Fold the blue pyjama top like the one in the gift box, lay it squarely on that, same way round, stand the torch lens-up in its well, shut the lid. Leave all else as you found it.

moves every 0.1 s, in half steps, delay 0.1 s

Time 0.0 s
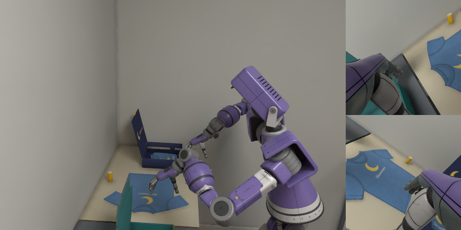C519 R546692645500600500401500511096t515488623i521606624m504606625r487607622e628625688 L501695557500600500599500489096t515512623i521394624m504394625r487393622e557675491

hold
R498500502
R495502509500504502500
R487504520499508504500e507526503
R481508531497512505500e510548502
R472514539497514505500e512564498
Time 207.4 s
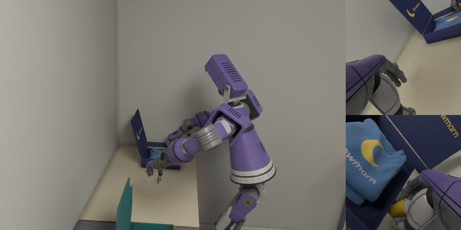C519 R515735764497598521400498493036t516521624i524572625m507572625r490540563e610660762 L487706604491599511561515422054t515488624i523419625m506419625r490459566e543617534

hold
Rt500499500
Rt500498500i500502500m500502500
hold
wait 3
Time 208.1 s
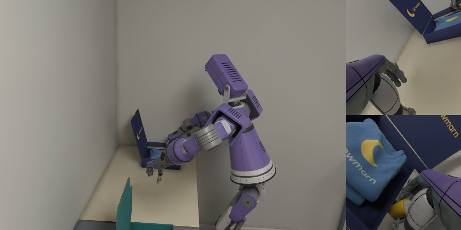C519 R515735764497598521400498493043t515518624i524576625m507576626r490540566e610660762 L487706604491599511561515422054t515488624i523419625m506419625r490459566e543617534

R500496500
R500490498
R500484498
R502480498
R502476498
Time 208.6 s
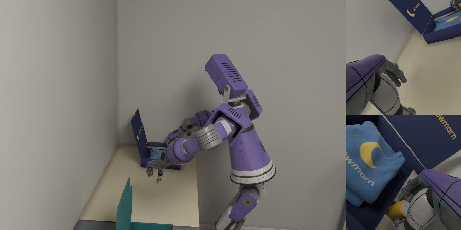C519 R515732764497598521400498493043t515518624i524576625m507576626r490540566e611659762 L487706604491599511561515422054t515488624i523419625m506419625r490459566e543617534

R500474498
R500472498
R500472498
R500472498
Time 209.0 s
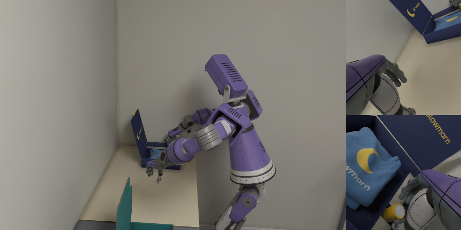C519 R515727763497598521400498493043t515518624i524576625m507576626r490540566e611658763 L487706604491599511561515422054t515488624i523419625m506419625r490459566e543617534

R499474496
R497472494
R497470490498502502500i500499500
R494468487498504502500
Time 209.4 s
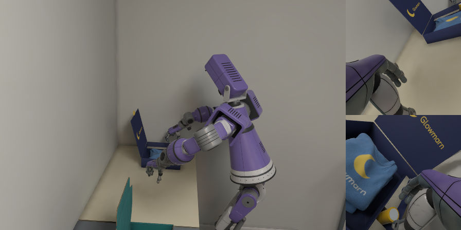C519 R515720762496598521400497494043t515518624i524576625m507576626r490540566e612655764 L487706604491599511561515422054t515488624i523419625m506419625r490459566e543617534

R494468485496506503500e499488504
R489466481497508505500e496488503
R491468481497508505500t500501500m499499500
R491468479495506505500
